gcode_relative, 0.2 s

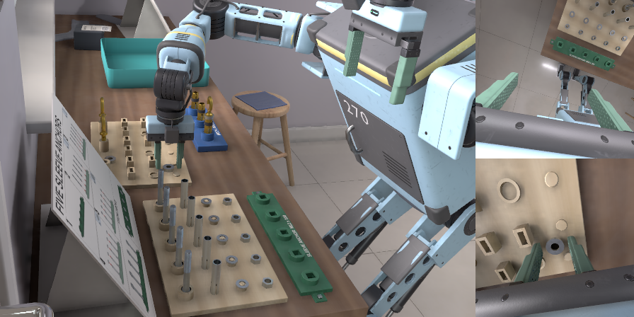R 527 -216 31, 0 0 -100, -98 19 0, 41. L 368 278 419, 0 0 -100, 0 -100 0, 110. Base. Camera 907 907 689, -40 -79 -47, -91 41 9

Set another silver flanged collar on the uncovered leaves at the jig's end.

T1 G91 G1 X0.1 Y0.0 Z-2.1 A0.0 B0.0 C0.0 S0.6
